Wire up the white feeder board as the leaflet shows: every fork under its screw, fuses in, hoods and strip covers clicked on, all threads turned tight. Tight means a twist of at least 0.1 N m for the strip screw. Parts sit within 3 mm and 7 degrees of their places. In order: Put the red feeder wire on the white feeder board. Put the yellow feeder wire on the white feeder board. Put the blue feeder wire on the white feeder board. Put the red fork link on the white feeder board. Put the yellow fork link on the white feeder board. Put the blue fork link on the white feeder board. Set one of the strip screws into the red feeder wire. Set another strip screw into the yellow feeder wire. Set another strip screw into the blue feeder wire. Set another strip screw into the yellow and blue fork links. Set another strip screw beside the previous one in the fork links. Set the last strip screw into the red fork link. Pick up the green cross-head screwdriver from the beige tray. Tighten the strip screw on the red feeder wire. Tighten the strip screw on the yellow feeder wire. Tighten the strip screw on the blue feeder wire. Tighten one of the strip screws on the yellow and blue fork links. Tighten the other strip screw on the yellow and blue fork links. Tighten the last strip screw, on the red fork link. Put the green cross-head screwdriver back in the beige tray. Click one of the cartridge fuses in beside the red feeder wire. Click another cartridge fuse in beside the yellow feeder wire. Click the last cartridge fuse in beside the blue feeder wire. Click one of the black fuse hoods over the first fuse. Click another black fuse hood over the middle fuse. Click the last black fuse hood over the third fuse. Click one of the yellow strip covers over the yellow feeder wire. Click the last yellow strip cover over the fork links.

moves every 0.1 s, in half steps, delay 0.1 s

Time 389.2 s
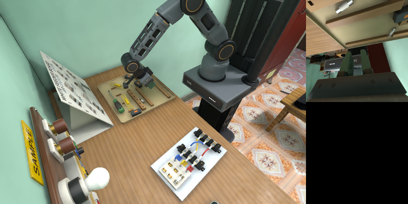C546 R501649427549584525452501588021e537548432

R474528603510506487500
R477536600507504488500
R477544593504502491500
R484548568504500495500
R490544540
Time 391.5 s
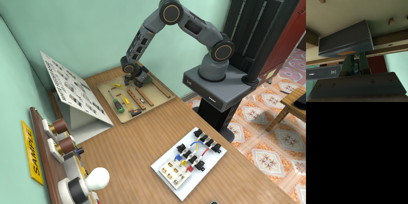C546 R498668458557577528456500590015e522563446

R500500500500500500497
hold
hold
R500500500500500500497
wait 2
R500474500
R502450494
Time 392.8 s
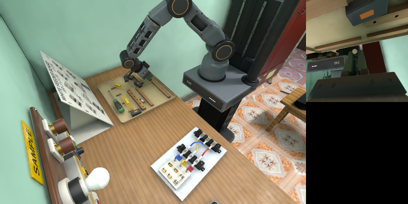C546 R500655449555577532449500586009e529554441

R508478433500444500500
R508480433500444500500
R508482433500444500500
R508486433498444499500
R508488430498444499500
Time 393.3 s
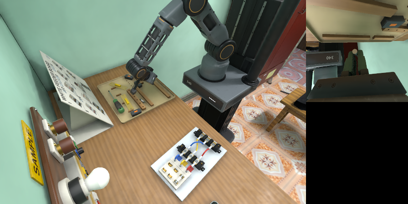C546 R502648432532577556414499550009e539548428

R506490429500444500500
R507490428500444500500
R507492428500446500500
R507492428500444500500
R507494428500444500500
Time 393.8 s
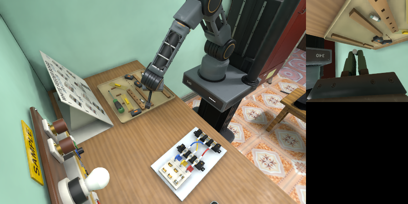C546 R505646413500577564400500501009e549545418

R507496425500444500500
R507496425500446500500
R507496425500444500500
R507498425500444500500
R508498423498444499500
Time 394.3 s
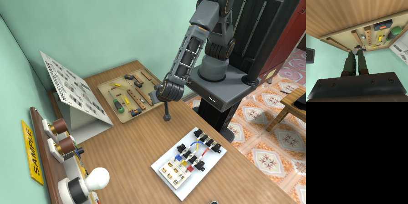C546 R507644393469576556413500451009e558544411

R509500422498444499500
R509500422499444502500
R509500422499444502500
R511500420500444500500
R512500421500444500500
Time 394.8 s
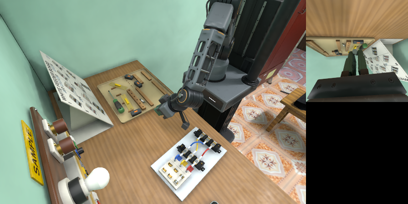C546 R509644372445577533448500414009e564544407

R511502420498444499500
R512504421498444499500
R512504421500444500500
R515504421500444500500
R515506421498444499500
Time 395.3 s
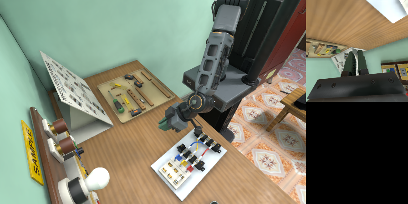C546 R513645351436577502497501400009e568545404

R515506421497444500500
R515508421497444500500
R516508419500444500500
R515510421500446500500
R516512417498456499500
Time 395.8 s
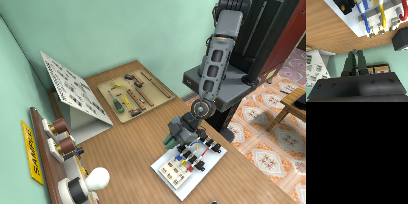C546 R517647330443577470547500412009e567547400

R516518419498470499500
R512524438498484499500
R507526465
R501518486
hold
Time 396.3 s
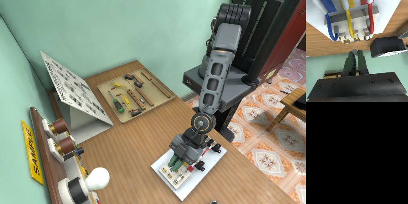C546 R521652313453577457567500426009e566555392

hold
hold
hold
R498514499502502501500
R497528498
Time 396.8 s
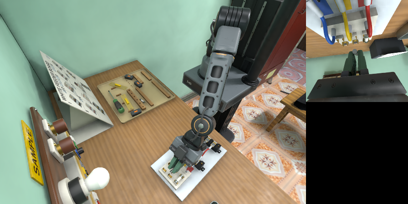C546 R521653312453577457567499425009e566556392

R497534498
R498526499
R502516501
hold
hold
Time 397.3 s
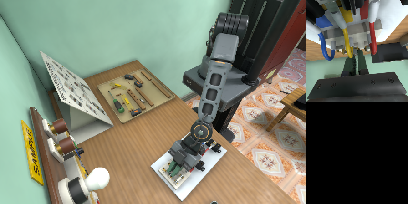C546 R521659312452577458566500425009e565560389

R500500500
R500500500500500500507
hold
hold
hold
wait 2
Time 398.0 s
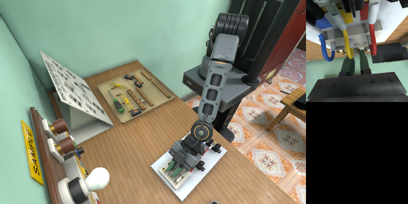C546 R521660312452577458566500425016e565560389

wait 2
R500490500501500498500
R499482502504500495500
R498486503510500490500
R496498505516500482500
R496506505520500477500
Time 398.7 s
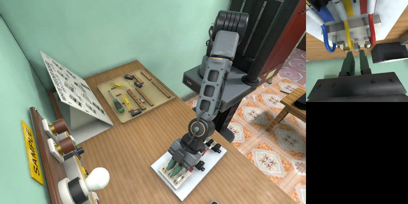C546 R521657312456581462566501425016e565559390

R496506505522500474500
R500508507527500468500
R501508508531500463500
R498508509534500458500
R501506508532498461500
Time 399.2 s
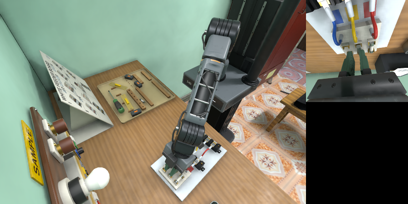C546 R520659314480597484566501425016e560564388

R500504507526498469500
R501506506517500481500
R500512503
R499516502
R500516500
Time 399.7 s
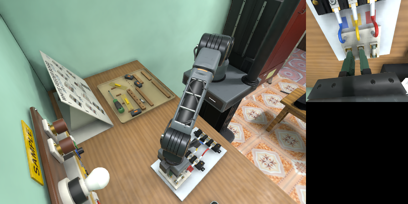C546 R520661315500600500566500425016e554575384

R500522500
R499528502
R499530502
hold
hold
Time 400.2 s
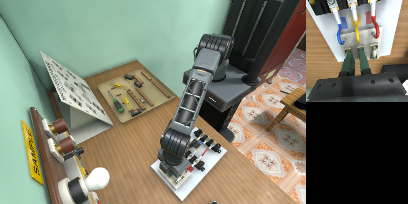C546 R520662315500600500566500425016e554576384

R499498502
R499476502502500501529
R497456508
R493448520500502500500
R483460545500510500500
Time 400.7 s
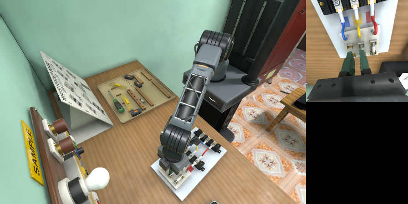C546 R520656316500600500566500425019e554573385

R475472569500522500500
R468478589500534500500
R465484596500544500500
R465490599500548500500
R464492601500548500500
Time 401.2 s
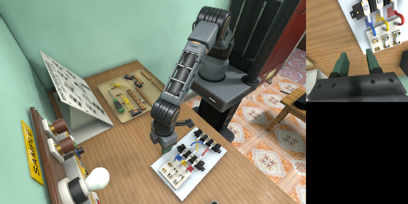C546 R512650337500600500543500410045e553558396

R462494599501550498500
R462496599503550500500
R464498601502548501500
R465500599500548500500
R464504601500548500500
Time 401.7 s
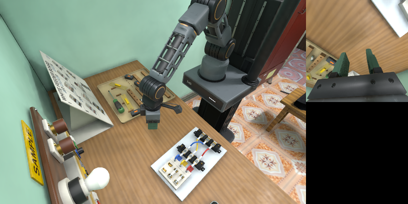C546 R502648363500600500500500400045e550548410

R462508599500548500500
R462510599500550500500
R465514599501550498500
R465518596503548500500
R465524596502546501500
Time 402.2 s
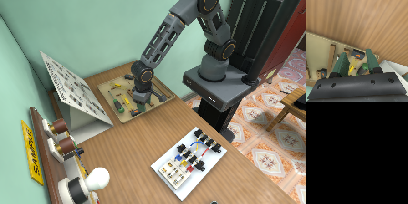C546 R492651389501600499455500410045e546545422

R465534592502542501500
R470542583500534500500
R480546555500518500500
R489544532502506501500
R494526511
